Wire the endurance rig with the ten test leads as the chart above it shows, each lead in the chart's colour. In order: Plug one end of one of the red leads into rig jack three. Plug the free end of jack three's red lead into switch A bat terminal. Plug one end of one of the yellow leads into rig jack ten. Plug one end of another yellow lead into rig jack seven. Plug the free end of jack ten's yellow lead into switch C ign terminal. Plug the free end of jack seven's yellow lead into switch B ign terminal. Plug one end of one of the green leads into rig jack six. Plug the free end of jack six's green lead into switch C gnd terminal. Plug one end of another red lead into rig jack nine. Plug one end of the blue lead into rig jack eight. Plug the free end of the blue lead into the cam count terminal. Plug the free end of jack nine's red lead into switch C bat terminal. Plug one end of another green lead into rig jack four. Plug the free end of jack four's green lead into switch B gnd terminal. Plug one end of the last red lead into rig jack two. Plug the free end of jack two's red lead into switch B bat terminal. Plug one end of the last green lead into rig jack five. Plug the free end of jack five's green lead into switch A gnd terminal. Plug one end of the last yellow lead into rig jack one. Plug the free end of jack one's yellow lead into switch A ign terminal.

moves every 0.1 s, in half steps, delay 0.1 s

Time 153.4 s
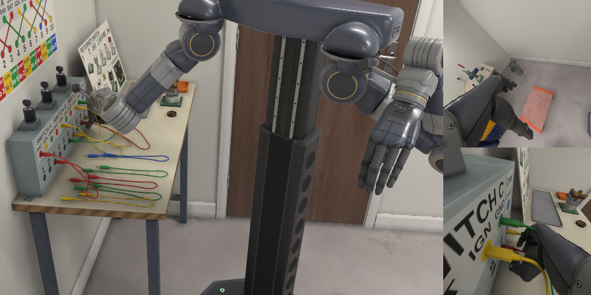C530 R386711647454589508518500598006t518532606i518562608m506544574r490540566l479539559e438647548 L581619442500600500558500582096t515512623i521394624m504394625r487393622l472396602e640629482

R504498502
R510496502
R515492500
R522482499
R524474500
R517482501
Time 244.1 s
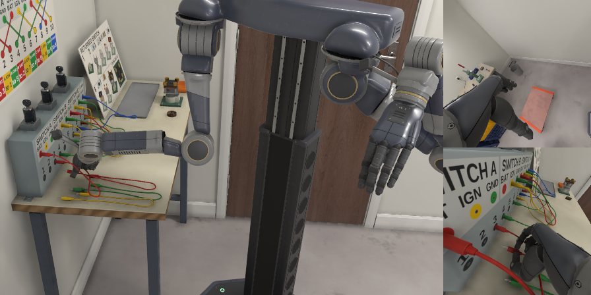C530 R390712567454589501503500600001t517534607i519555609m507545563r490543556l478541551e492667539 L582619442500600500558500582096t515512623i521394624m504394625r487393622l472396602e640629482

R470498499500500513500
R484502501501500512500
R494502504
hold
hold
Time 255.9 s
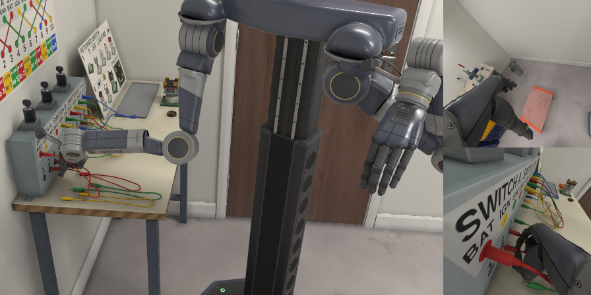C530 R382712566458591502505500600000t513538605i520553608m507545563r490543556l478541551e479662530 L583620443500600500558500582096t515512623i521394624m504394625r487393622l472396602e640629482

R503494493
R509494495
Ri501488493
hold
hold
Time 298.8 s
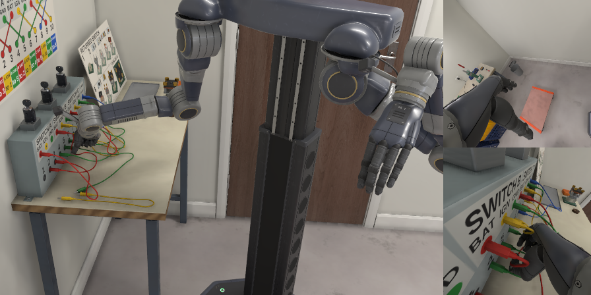C530 R386709600460591501503500600007t517531607i518563608m507544574r490540566l478539559e480661599 L581619442500600500558500582096t515512623i521394624m504394625r487393622l472396602e640629482

R515484500
hold
R502500501
hold
hold
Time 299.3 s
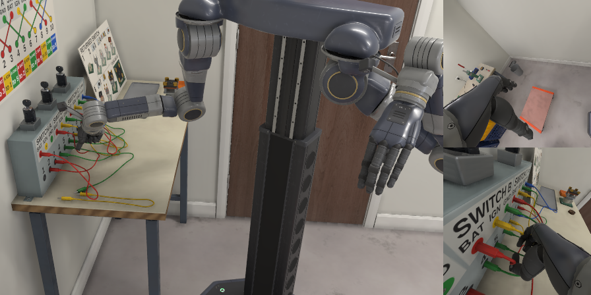C530 R389706599460591501503500600006t517532607i518562608m507544574r490540566l478539559e482661599 L581619442500600500558500582096t515512623i521394624m504394625r487393622l472396602e640629482

R513478501500498500500t500504499i501495500
R522456501500494500500
R518430499500488500500i501495500
R511420494501482498500t500502500i500495500
R521448468501478498500i500495500e516490518
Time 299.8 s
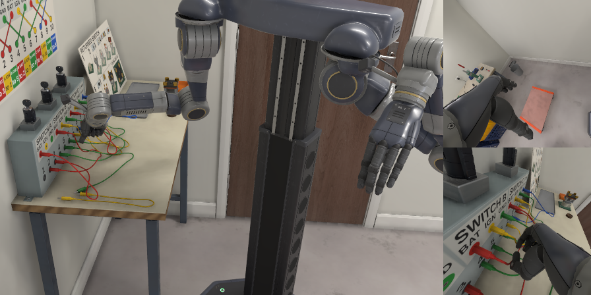C530 R392695599460591498496500600000t517535606i519557608m507544574r490540566l478539559e486660602 L582619442500600500558500582096t515512623i521394624m504394625r487393622l472396602e640629482

R533488442501476498500t500502501i500495500e528498506
R540518428501476498500t500503500i501495499e533500500
R541534424501476498500t500503500i500498500e530498503
R540546426499476497500t500504500e522492510
R539552430499478497500t500505500e511490514
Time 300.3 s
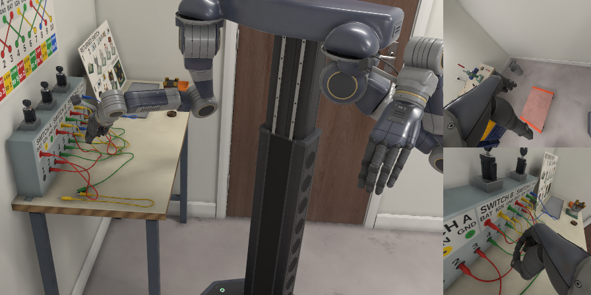C530 R402696582462592491474499597000t517538607i519551608m507544574r490540566l478539559e493659604 L582619442500600500558500582096t515512623i521394624m504394625r487393622l472396602e640629482

R538558436501478498500t500502498i500498498e504490515
R535562439502476496500t501502498i501497498m500500498r500500498l501500498e499492513
R527560451500476496500m500500497r500500497e494490513
R519552467499476497500m500500497r500500497l501500497e494488517
R509538484499476497500m500500497r500501497e494484522
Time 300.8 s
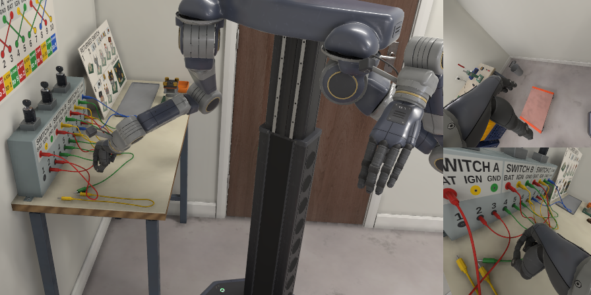C530 R411712565467593484454499589000t518540606i520551608m507544572r490540564l479539557e493656608 L582619442500600500558500582096t515512623i521394624m504394625r487393622l472396602e640629482

R502524496499478497500m500500497l500501498e494482523
R501512503
R501504503500496500500
Rr500500499
hold
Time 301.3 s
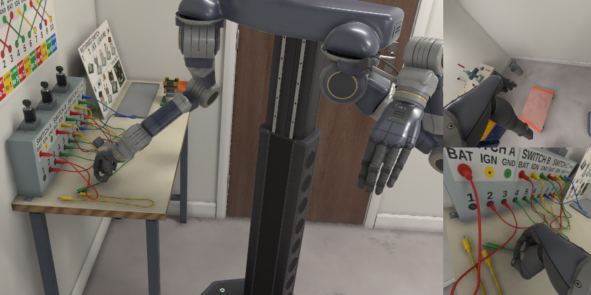C530 R412716564470593480443500582000t518540606i520551608m507544568r490541561l479540555e492654611 L582619443500600500558500582096t515512623i521394624m504394625r487393622l472396602e640629482

hold
hold
Rt500502499i500498499
R497498501
Rt500501499
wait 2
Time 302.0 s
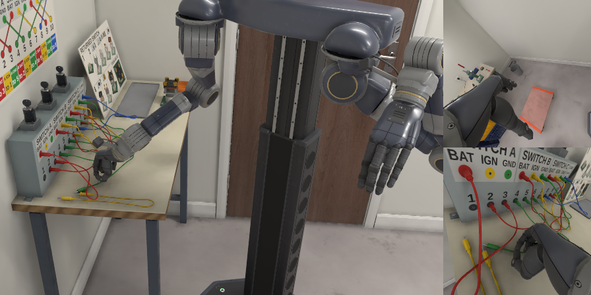C530 R412716564471593480443500582000t517539606i519551608m507544568r490541561l479540555e492654611 L582619442500600500558500582096t515512623i521394624m504394625r487393622l472396602e640629482

R493504497t500501499i500500499
R484506491t500497500i499505500m500500502r500500502l500500502
R478508486t500493500i499511500r500499505l500498503
R475508482t500492501i498511500m500500502
R474510484t500494500i499507500m499500502r500500502l500499502
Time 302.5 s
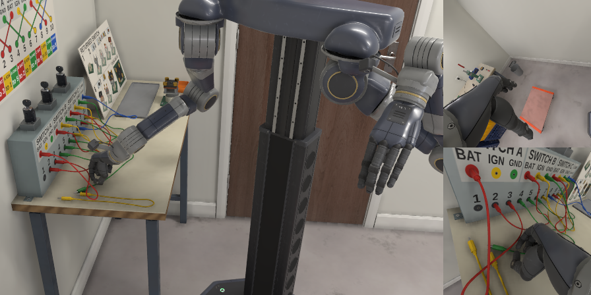C530 R408718561471593480443500582004t517533606i518561608m507544570r490540565l479539558e490657606 L582619442500600500558500582096t515512623i521394624m504394625r487393622l472396602e640629482

R478512486m499500502r500500501
R484516491t500499500m500500502l500501501e490510484
R491518496t500501500m500500502e491506491
R496516500t500501500i500499500m500500502e496504494
R498512499e500502496
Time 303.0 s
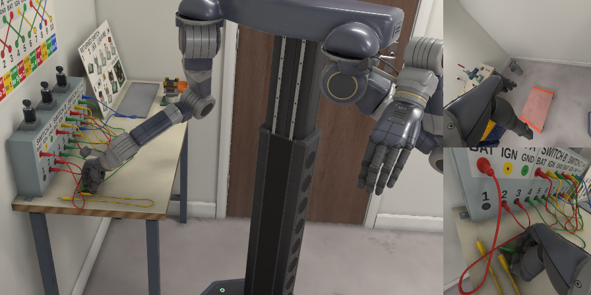C530 R404722558471593480443500582007t517531606i518563608m506544573r490540566l478539559e488660602 L581619442500600500558500582096t515512623i521394624m504394625r487393622l472396602e640629482

R500508500
hold
hold
Rt500499501
hold
hold
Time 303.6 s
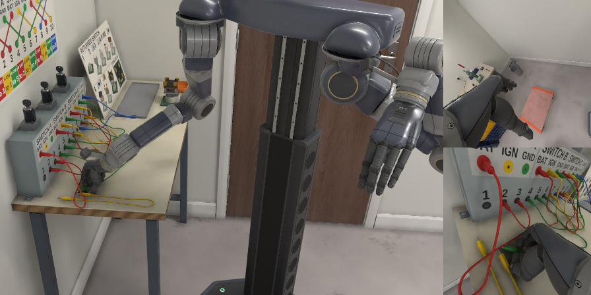C530 R404722558470593480443499582007t518532606i518563607m506544574r490540566l478539559e488660601 L582620442500600500558500582096t515512623i521394624m504394625r487393622l472396602e640629482

Rt500503501i500496500
Rt500504501
Ri501496501
Ri501496501
Rt499502500i500495500
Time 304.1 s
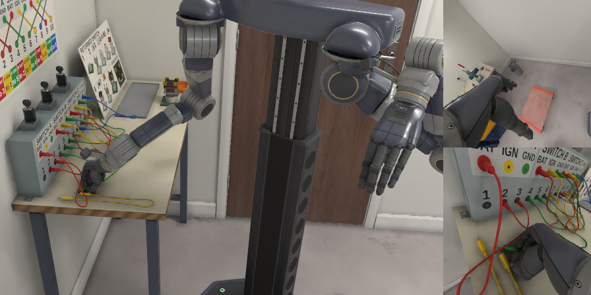C530 R404722558470593480443500582001t518535606i519558608m506544574r490540566l478539559e488660601 L582620442500600500558500582096t515512623i521394624m504394625r487393622l472396602e640629482

Rt499502500i500495500
Rt499503500i500495500
Rt499500500i500499500
Rt500503498i501496498m500500498r500501499l501500499
Rt500506497i501494497m500500497r500500497l501500497
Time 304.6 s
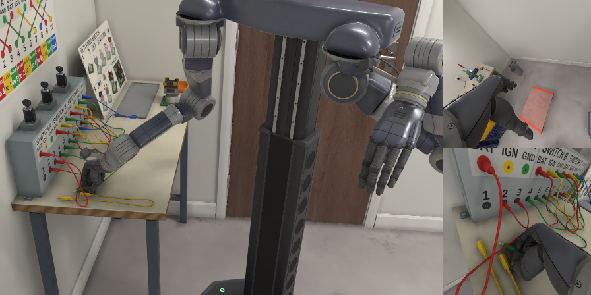C530 R404722558470593480443499582000t518536606i519555607m506544573r490540565l479539559e488660601 L582619442500600500558500582096t515512623i521394624m504394625r487393622l472396602e640629482

Ri501494497m500500497
Rm500500497r500500497l501500497
Rm500500497r500500497
Rm500500497r500500497l500500498
hold
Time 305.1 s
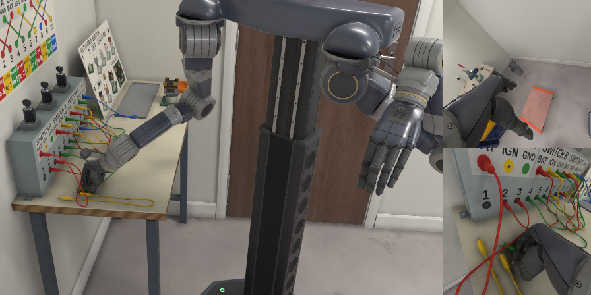C530 R404722558470593480443500582000t518537605i519553607m506544568r491540560l479539554e488660601 L582619442500600500558500582096t515512623i521394624m504394625r487393622l472396602e640629482

R503506503t500506497i501494497m500500497r500500497l500500498
R513504510t501509496i502492496m500500497l500501498
R531502519i502491495m500500497r499501498
R550498530t500510496m500501498l500501499
R566490539498502499500m500501498r500501499l500501499e524458557
R563474540498508499500e528460550
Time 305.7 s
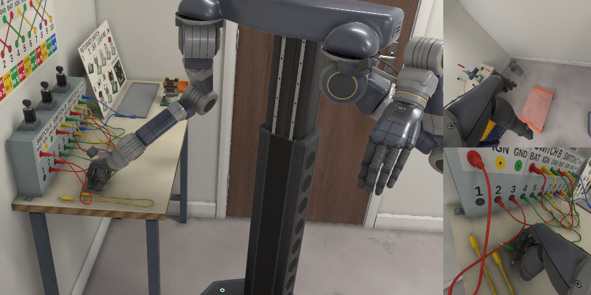C530 R412722563470593480443500582000t517538605i519553607m506545564r490541557l479541552e492654610 L581619442500600500558500582096t515512623i521394624m504394625r487393622l472396602e640629482

R550456536500516500500t502510495i502490495r500501499l500501499e528472530
R521438525499522502500e523490508
R493428516499526502500e511510485
R467430515499528502500t501511494i502490494r499502499e500528467
R450436519499526502500
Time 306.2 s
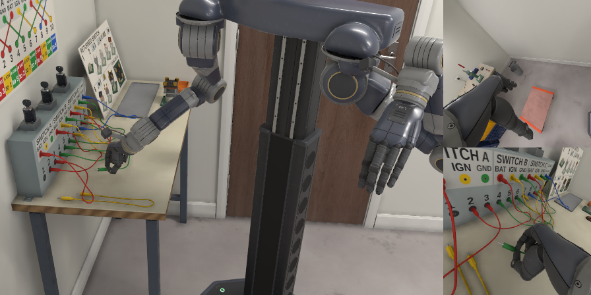C530 R418707570466593485459500591000t517538606i519552608m506545563r490542556l478542551e497653611 L582619442500600500558500582096t515512623i521394624m504394625r487393622l472396602e640629482

R443444520501526503500
R441448519500526504500t502510495
R442460517500524504500t502511494e470544422
R445472514501522503500e463534428
R447480511499520502500e450522446
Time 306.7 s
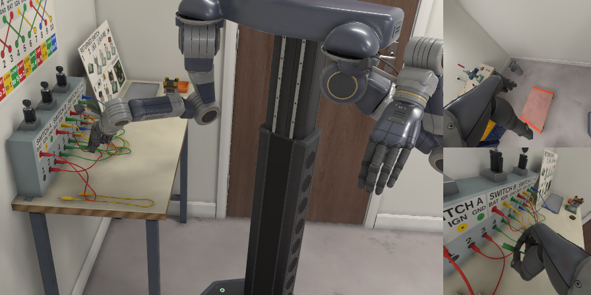C530 R402693575461592493482500598000t517538606i520552608m506545563r489543556l478542551e490665591 L582619442500600500558500582096t515512623i521394624m504394625r487393622l472396602e640629482

R448490509498522504500e440508473
R450496508500522504500
R463498505500520504500
R479498502500516504500
R491498500t501510495i501491495
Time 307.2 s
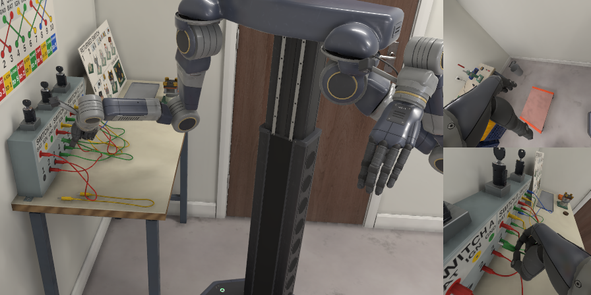C530 R390691577459591500501500600000t517538606i520552608m506545563r489543556l478542551e475665588 L581619442500600500558500582096t515512623i521394624m504394625r487393622l472396602e640629482

R497498501499502502500t501506497i501494497
Rt501505498i500495498
Ri499495497
hold
hold
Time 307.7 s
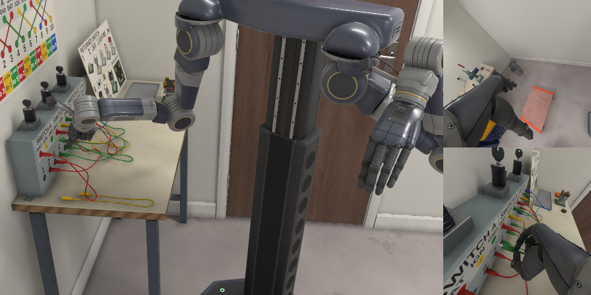C530 R389691577458591501503500600000t517537606i520552608m506545563r489543556l478542551e474665588 L582619442500600500558500582096t515512623i521394624m504394625r487393622l472396602e640629482

R496504509500508496500
R491508516500516491500
R489506510499512493500
R489502506
R489498504
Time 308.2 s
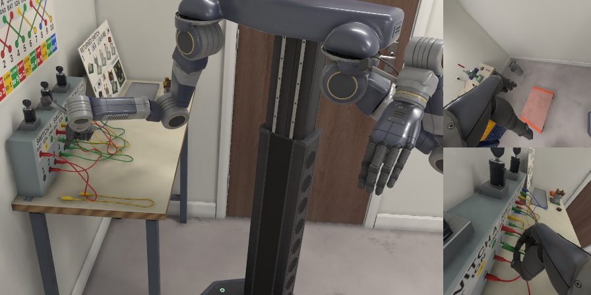C530 R387692578462592504511500599000t517537606i519552608m506545563r489543556l478542551e468663589 L581619442500600500558500582096t515512623i521394624m504394625r487393622l472396602e640629482

R491498500
R494494499
R494492499t501507497i501494496
R493490497t502508496i501492495
R493490497t502509496
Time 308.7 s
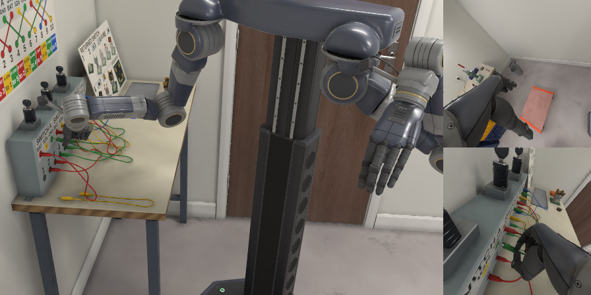C530 R386692578462593504511500599000t516538606i519553608m506545563r489543556l478542551e466662589 L582619442500600500558500582096t515512623i521394624m504394625r487393622l472396602e640629482

R491490496t502510495i502490494
R490490498t503511494i503489493
R489492499
Rt503511494
hold
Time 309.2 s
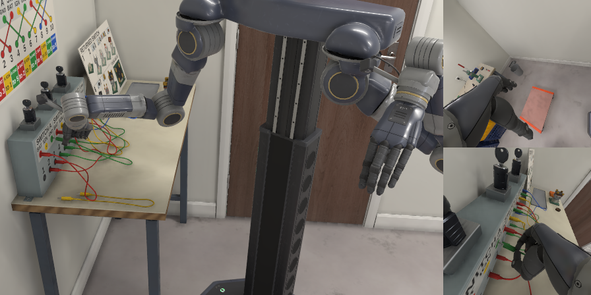C530 R386690577462593504511500599000t516538606i519553608m506545563r489543556l478542551e465661589 L582619442500600500558500582096t515512623i521394624m504394625r487393622l472396602e640629482

hold
R501498503
R510498502
R517506501501492503500
R517510501501484507500t502508495i502492495
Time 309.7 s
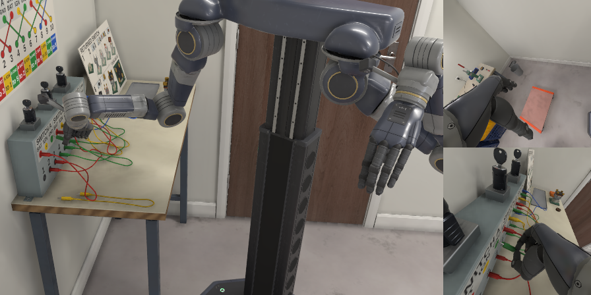C530 R387690577461592504510500599000t517538607i519552608m506545563r489543556l478542551e469663589 L581619442500600500558500582096t515512623i521394624m504394625r487393622l472396602e640629482

R513506501501488507500t501505497i501495497
hold
Rt501506497
hold
hold
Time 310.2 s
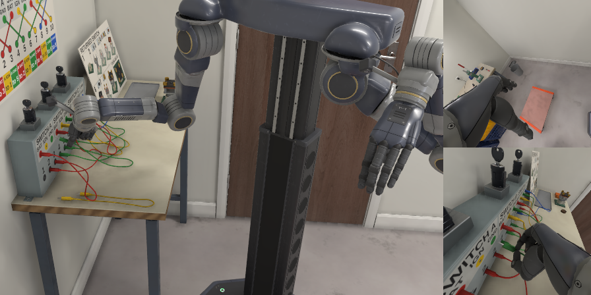C530 R389691577458591502503500600000t517537607i519552608m506545563r489543556l478542551e474664589 L582619442500600500558500582096t515512623i521394624m504394625r487393622l472396602e640629482

hold
hold
hold
R502498501
hold
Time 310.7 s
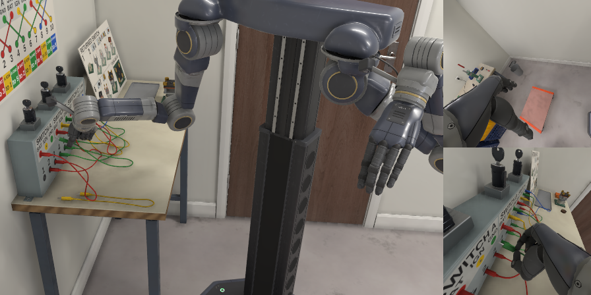C530 R389691577458591502503500600000t517537607i519552608m506545563r489543556l478542551e474664589 L581619442500600500558500582096t515512623i521394624m504394625r487393622l472396602e640629482

R502500501
hold
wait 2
R495506506500500496500
R488510512500500491500
R487508509499500493500
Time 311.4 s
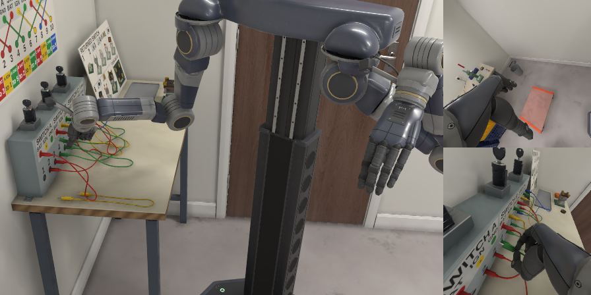C530 R388692578461592502503500600000t517537607i519552608m506545563r489543556l478542551e472664589 L582619442500600500558500582096t515512623i521394624m504394625r487393622l472396602e640629482

R489502506
R490500502
R490498502
R494494499
R496490498
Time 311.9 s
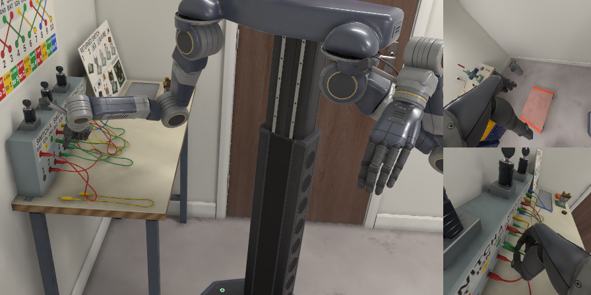C530 R386692578462593501503500600000t516537607i519552608m506545563r489543556l478542551e469662590 L581619442500600500558500582096t515512623i521394624m504394625r487393622l472396602e640629482

R498488499t502507496i501493496
R498488499t502508496
R496488498t502509495i502491495
R495488498t502511495i502490494
R496490498t503512494i503489493
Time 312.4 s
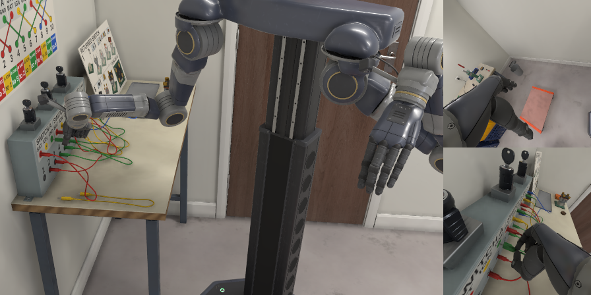C530 R385690577462593501503500600000t516538607i519553609m506545563r489543556l478542551e467662590 L582619442500600500558500582096t515512623i521394624m504394625r487393622l472396602e640629482

Rt503512493
Ri503488492
hold
Rt503514492i503486491
R493496501t503516490i503484489
R487496499
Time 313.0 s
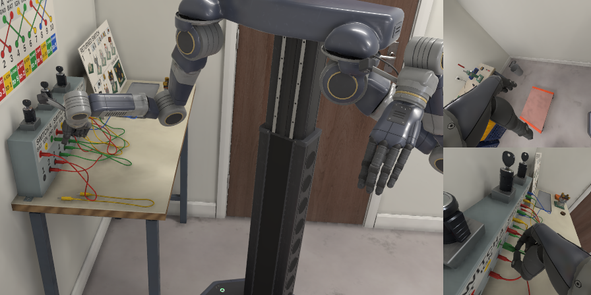C530 R385689577462593501503500600000t516538607i519553609m506545563r489543556l478542551e466661590 L582619442500600500558500582096t515512623i521394624m504394625r487393622l472396602e640629482

R483496499
R481498498t503516490i503484488
R476498500
R471498500
R476498500
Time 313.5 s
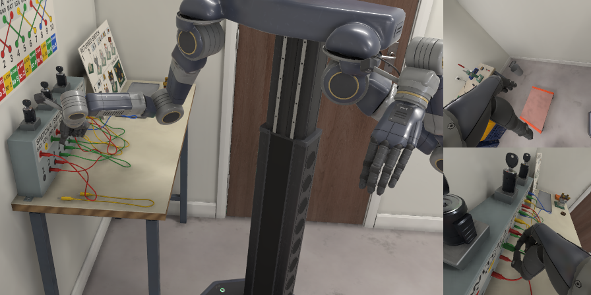C530 R383689577463593502504500600000t516538607i519553609m506545563r489543556l478542551e463660591 L582619442500600500558500582096t515512623i521394624m504394625r487393622l472396602e640629482

R482496501
R493496501
R506496501
R508498502
R506498501
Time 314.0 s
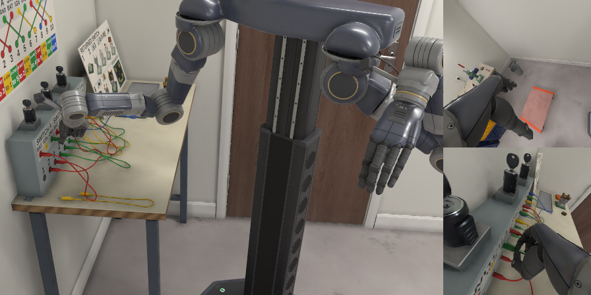C530 R383689577462592501503500600000t517538607i519553609m506545563r489543556l478542551e465661591 L581619443500600500558500582096t515512623i521394624m504394625r487393622l472396602e640629482

Rt502515491i503485489
Rt502513493i503486491
Rt502511494i503488492
Rt502513492i503487490
Ri503486490
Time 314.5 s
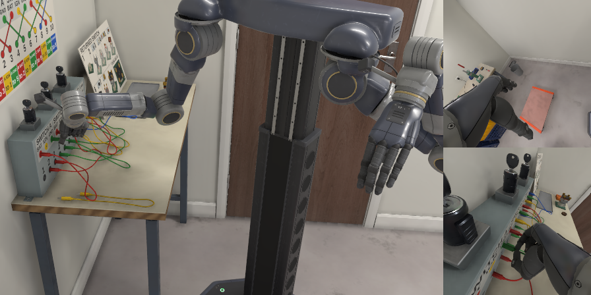C530 R383689577462593501503500600000t517538607i519553609m506545563r489543556l478542551e465661591 L581619442500600500558500582096t515512623i521394624m504394625r487393622l472396602e640629482

Rt502509494i502491493m500500502r500499502l500499501
R504498502t501501498i500501497m500499504r500499503l501499503
Rt500495500i499508498m500499509r500498508l501497506
Rt499493500i498508498m500501507r500499505l501498507
Rm500500506
Rt500497500i499502501m500500502r500500502
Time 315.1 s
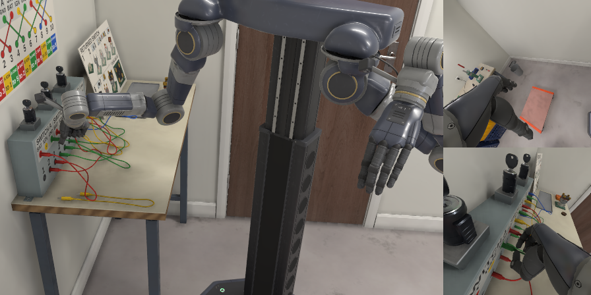C530 R384689577462592501503500600004t517533606i518561607m506544571r490541563l479539558e465661591 L581619442500600500558500582096t515512623i521394624m504394625r487393622l472396602e640629482

Rm500500502l500500501
Rm500500501r500500502
Rt500501500
R504498502r500500501
R509496500r500499501
R515492500
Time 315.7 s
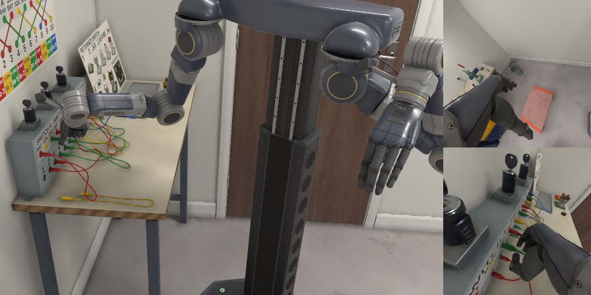C530 R385689577462592501503500600006t518532606i518562608m506544574r490541565l478539559e466661591 L581619442500600500558500582096t515512623i521394624m504394625r487393622l472396602e640629482

R522482501
R524474500
R517482501
hold
hold
